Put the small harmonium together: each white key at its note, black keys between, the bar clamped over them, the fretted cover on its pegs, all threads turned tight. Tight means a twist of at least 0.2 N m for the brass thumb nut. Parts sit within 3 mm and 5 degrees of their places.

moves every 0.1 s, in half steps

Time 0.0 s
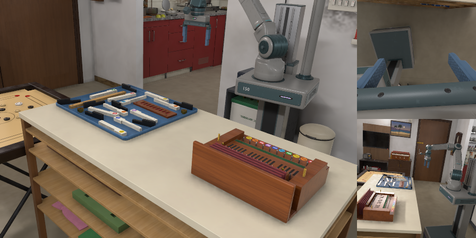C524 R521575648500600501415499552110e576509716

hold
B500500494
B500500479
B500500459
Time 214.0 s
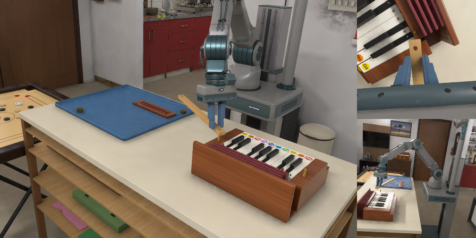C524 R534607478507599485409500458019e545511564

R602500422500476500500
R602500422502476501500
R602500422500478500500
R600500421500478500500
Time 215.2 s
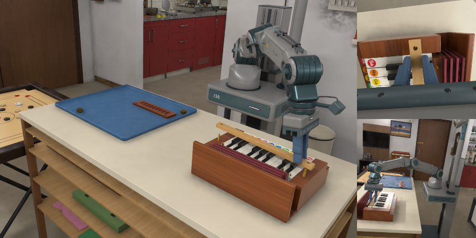C524 R585610439512599489433500425019e572550533

hold
hold
hold
hold
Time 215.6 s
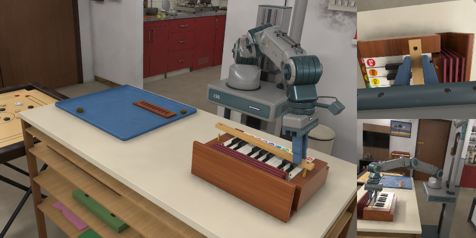C524 R585610439512599490434500425019e572549533

R500502500502502501500
R500506500
R500510500
R499506502
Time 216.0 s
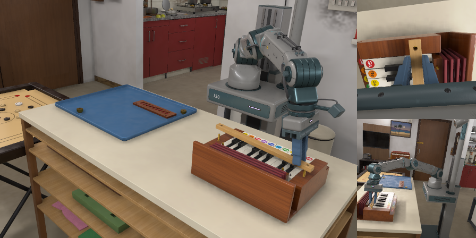C524 R585611439512599490433501426019e572551533

R499504502
R497504501
R496504502
hold
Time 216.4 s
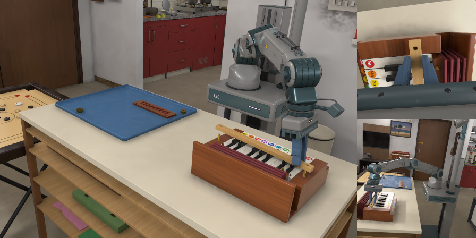C524 R585612439512599490433500426019e572550533

hold
R499506502
R499508502
R499510502
hold
R500500500500500500500
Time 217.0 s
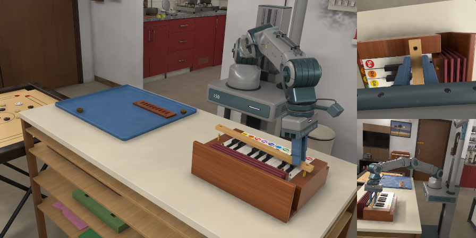C524 R585612439512599489433500426019e571550533

R497500501502500501500
hold
hold
hold
hold
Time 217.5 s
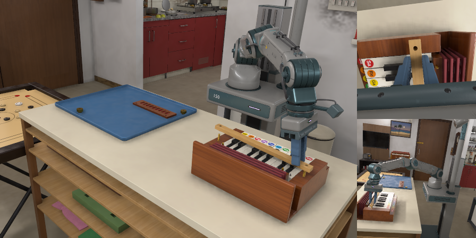C524 R585612439512599490433500426019e572550533

R499494502
R499490502
R499490502
R502492501
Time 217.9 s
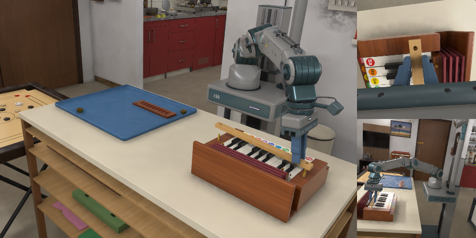C524 R585610440512599490433500426019e572549534

hold
hold
hold
hold
R499504502
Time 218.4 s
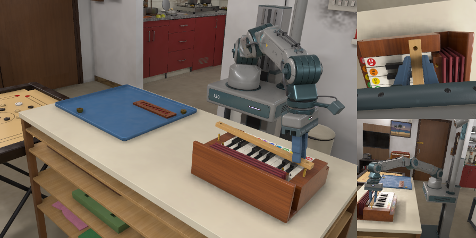C524 R585610440512599490433500426019e572549534

R499508502
R500508500
R500508500
hold
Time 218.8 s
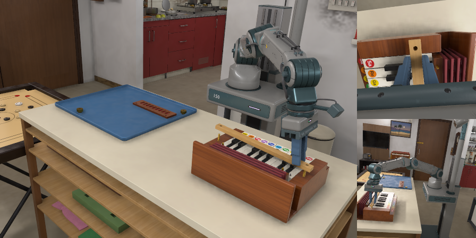C524 R585612440512599490433500426019e572550533

R496502502
hold
hold
R499500502
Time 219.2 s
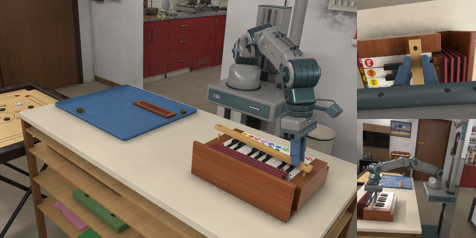C524 R584612440512599490433500426019e571549534

R500502500
R500502500
R502504501
hold
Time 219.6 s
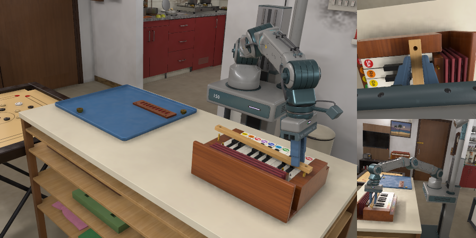C524 R585613440512599490433500426019e571549534

R500500500
hold
hold
hold
R499502502498500499500
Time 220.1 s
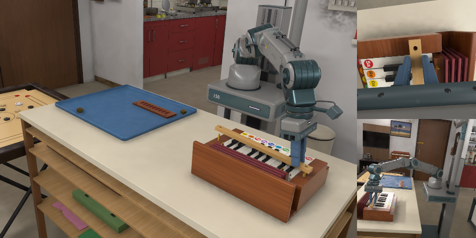C524 R585613440512599490433500426019e571549533

R499506502498500496500
R499506502498502496500
R500504500
R500502500498502499500
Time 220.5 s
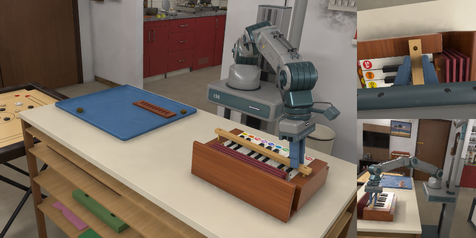C524 R585614440514598488432501426019e569548534

hold
hold
R500502500499498497500
hold
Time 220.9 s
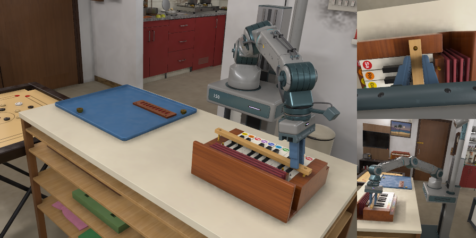C524 R585614440514598488432501426019e569547534

R498502499498496499500
hold
hold
R500502500498502499500
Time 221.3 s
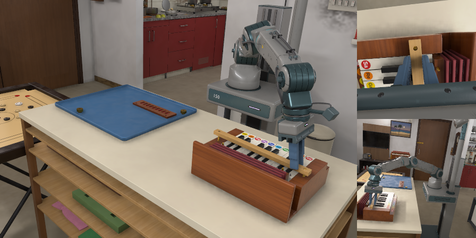C524 R584615440515598487433500425019e569547534

R502504501
R499506502498502499500
R499508502499502497500
R501508503499502497500
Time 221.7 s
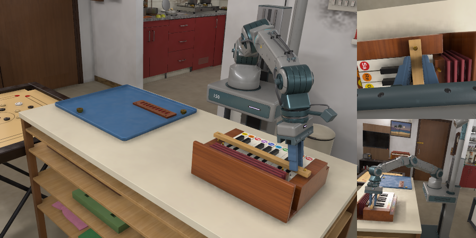C524 R584616440516598486433500426019e567546535

R500510500498502499500
R500508500498502499500
R500506500
R500502500
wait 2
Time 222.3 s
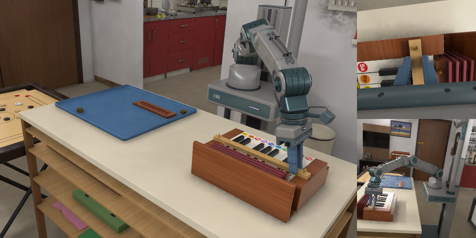C524 R584618440517597485433500426019e567546535

R500502500500500500510
R500502500500500500504
R500498500
R499486502
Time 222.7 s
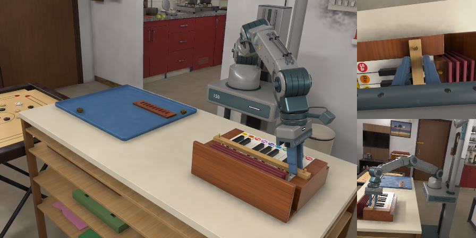C524 R585618440517597485433500426023e567546535

R495470504
R479452515500498500500
R457450532502496501503
R427470554503492502500
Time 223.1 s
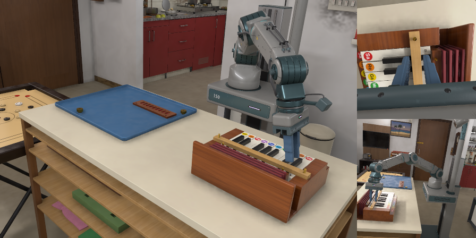C524 R582611442517597485434500425023e563538539

R406492569504488505500
R397500575504486505500
R399498576504486505505
R399500576504488505500
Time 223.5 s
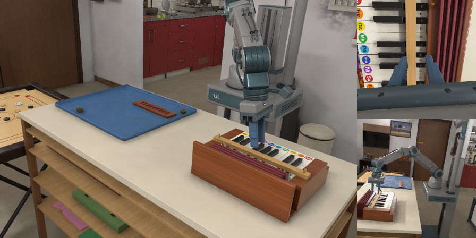C524 R559608459515598489442500419031e550525550

R397500575504488505500
R397500575504486505500
R400500575504486505504
R400500575504488505500
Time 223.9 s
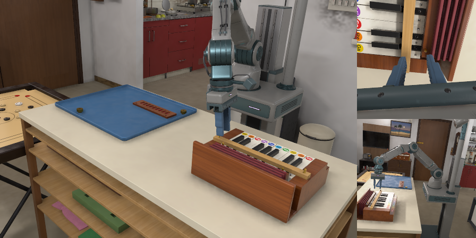C524 R537608475512599493450500413035e539518561

R400500575504488505500
R398502574504488505500
R398502574504488505503
R400506575504486505500
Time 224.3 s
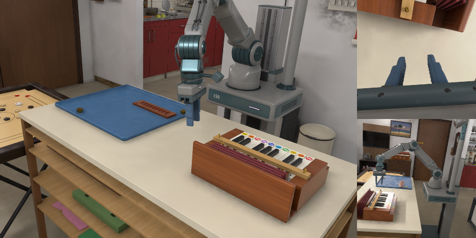C524 R515609491509600496458500409038e530514571

R400510575503486507500
R398512574503488507500
R398514574503488507500
R400516575501488506500
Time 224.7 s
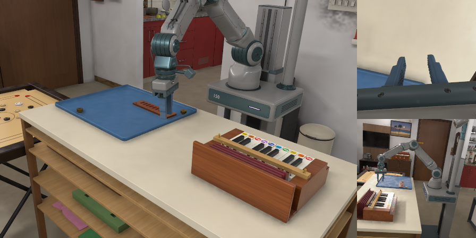C524 R492611507505600498468500405038e522514580

R401516573501488506500
R399514572503486507500
R399514572503486507500
R400516575501488506500
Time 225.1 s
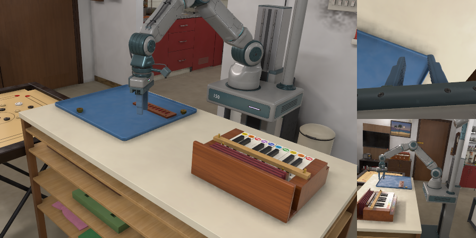C524 R473614520501600500476500403038e514516588

R400514575501488506500
R398516574501488506500
R399516572501488506500
R399516572501488506500
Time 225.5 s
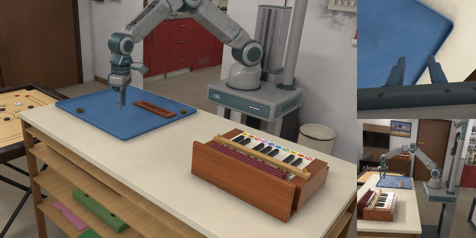C524 R448618538498600500486500401038e505522596

R399514572500486507500
R401514573500486507500
R401514573500488507500
R399514572501488506500
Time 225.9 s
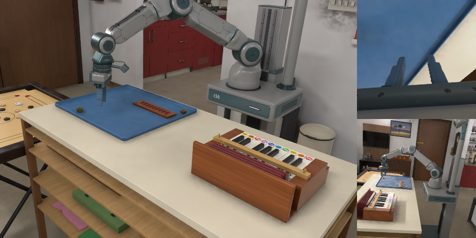C524 R426621554493600500496500400038e497531603

R400514570501488506500
R404516568500488507500
R416514561500488507500
R438508544500492504500
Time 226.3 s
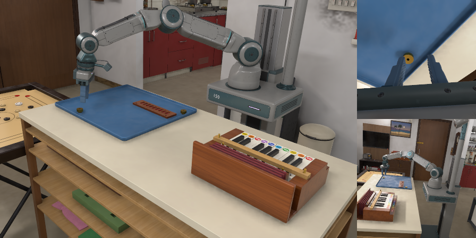C524 R406625568489599499506500400038e489546607

R463504526501496503500
R484502511501498503500
hold
R500500500
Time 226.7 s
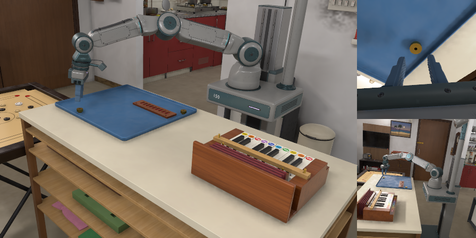C524 R401625572488599499508500400038e488552607

hold
R500504500500500500497
R500514500500500500497
R502526501501500498500
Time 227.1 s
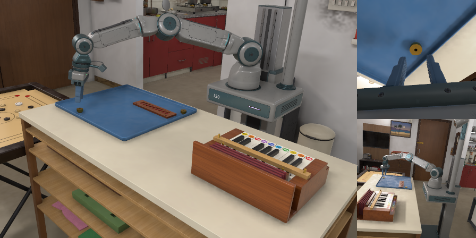C524 R401627572488599499508500400035e487552607

R502542501
R502548501499500497500
R502544501
R500532500
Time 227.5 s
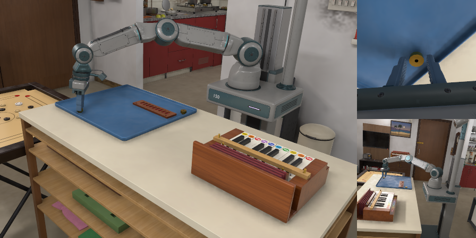C524 R401637572490599499508500400035e486558607

R500522500
R500512500
R500504500
R500500500
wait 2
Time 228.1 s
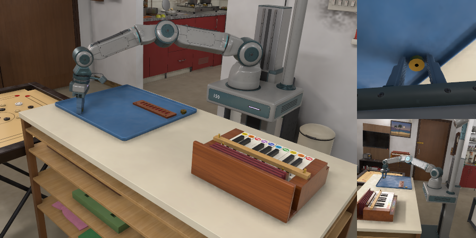C524 R401639572490599499508500400035e486559607

R500500500500500500465
hold
hold
hold
R500496500
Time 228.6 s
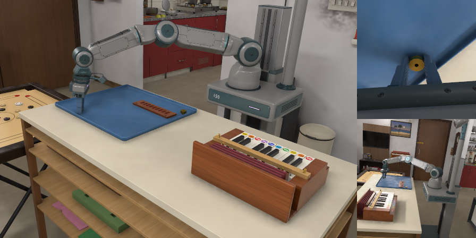C524 R401639572490599499508500400025e486559607

R500484500
R508468495
R525452482500498500500
R548446468500494500500
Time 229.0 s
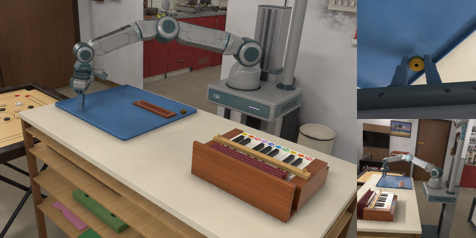C524 R403633571489599499508500400025e487553607

R574452452500492500500
R594464438500490500500e537408501
R602470434501490498500
R602470434501490498500
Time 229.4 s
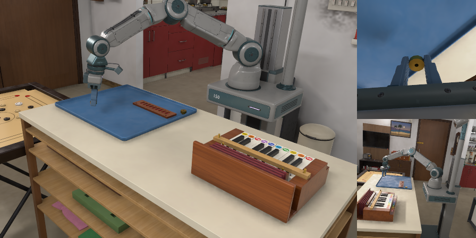C524 R422624558489599499515500401025e495533607

R600468432499488497500
R600468432498488499500
R600470433500490500500
R600470433501490498500
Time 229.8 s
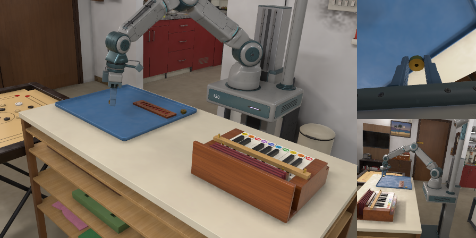C524 R444618544489599498523500403025e505520603

R600470432501488498500
R599470434500488500500
R600470433500490500500
R601470431499490497500
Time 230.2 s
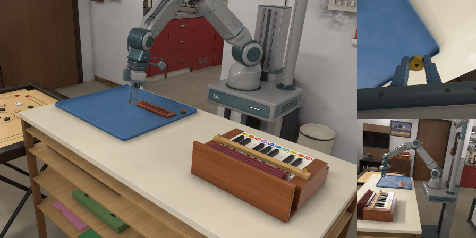C524 R463612531489599497531501405025e515511597

R600474432499488497500
R602478434500488500500
R603484432500490500500
R604492430501490498500
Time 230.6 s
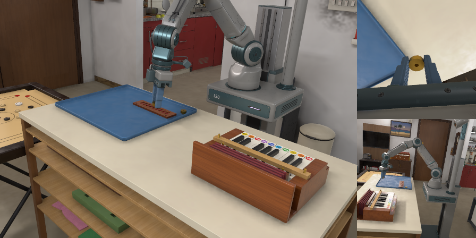C524 R488606515490599496539501408025e523507590

R602496429500488500500
R602498429500488500500
R603500432500488500500
R601500431500488500500
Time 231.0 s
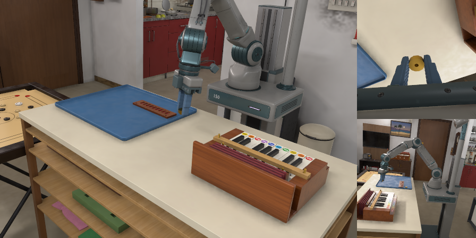C524 R511606500490599496547501412025e530508580

R603500432498488499500
R600502432498490499500
R592506439500490500500
R574512449500492500500
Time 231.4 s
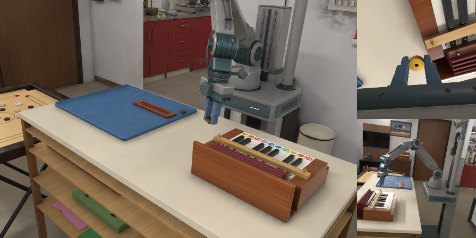C524 R532607486491599495554501416025e538511569

R540516473
R511518493
hold
hold
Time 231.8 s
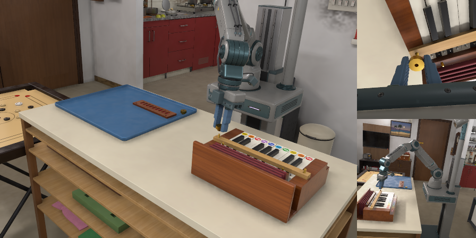C524 R538610482491599495556501417025e539514565

hold
hold
R500500500
R500502500500498500500
R500504500
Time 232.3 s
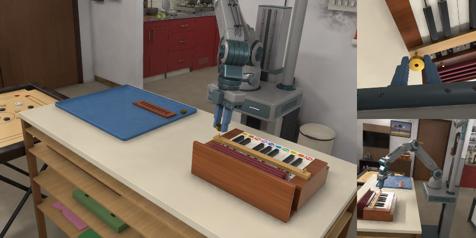C524 R538610482491599495556501417025e539514565

R498506499
R498508499498500499500
R498508499
R500510500
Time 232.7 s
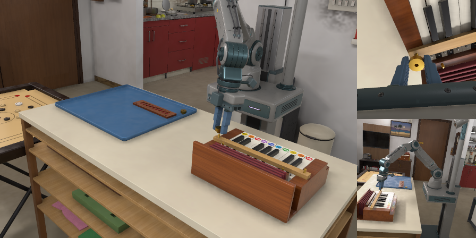C524 R537612482492599494556500417025e538514565

R500510500
R500510500
R500508500
R500508500
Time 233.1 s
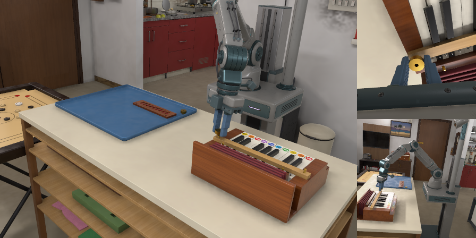C524 R537614482492599494556500417025e538515564

R500506500
hold
R499500502
hold
hold
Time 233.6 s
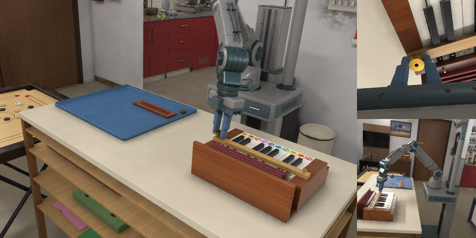C524 R538615482492599494556500417025e538516564

R500500500503484495512
R500502500508468491500
R500502500511462490500
R500500500510464492500
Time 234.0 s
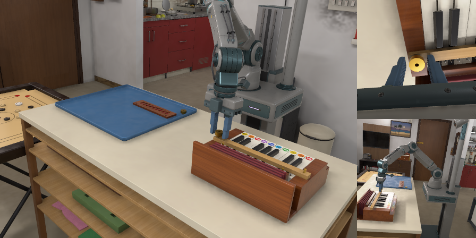C524 R537615482498600499573500432037e534519563

R502498501506476494500
R499500502501492498500
R500500500
hold
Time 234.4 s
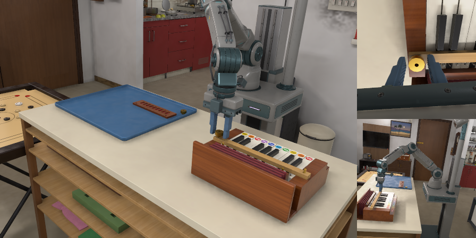C524 R537615482500600500578500437037e533521563

hold
hold
R500500500500508500486
R500500500500520500500
R500500500500542500500
